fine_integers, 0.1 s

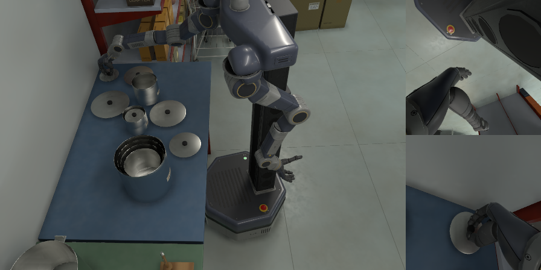R 623 -534 845, 3 -2 -100, 84 -54 3, 15, tips 15 31 124, 24 60 125, 6 61 125, -10 40 66, -21 39 59. L -209 193 646, -98 -1 -19, -19 0 98, 96, tips 15 21 118, 21 -115 119, 4 -115 120, -13 -116 117, -28 -113 96. Base. Camera 342 1041 2051, -8 -63 -77, -97 21 -7
62268,-53380,84534,27349,14881,258,1459,1497,3089,12435,2398,5981,12543,623,6117,12492,-950,4025,6553,-2095,3899,5889,-20932,19282,64577,13527,-13432,-11097,9600,1487,2120,11808,2094,-11490,11936,398,-11487,12000,-1256,-11551,11671,-2803,-11266,9624,0,0,0

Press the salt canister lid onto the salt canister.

62136,-52737,86169,27249,15063,270,0,1728,5443,11651,2177,4732,12147,527,5119,12099,-951,4024,6297,-2088,3897,5678,-20955,19281,64584,13504,-13437,-11082,9600,1492,2143,11799,2090,-11487,11938,398,-11561,12083,-1260,-11523,11647,-2804,-11264,9626,1,-6,-1
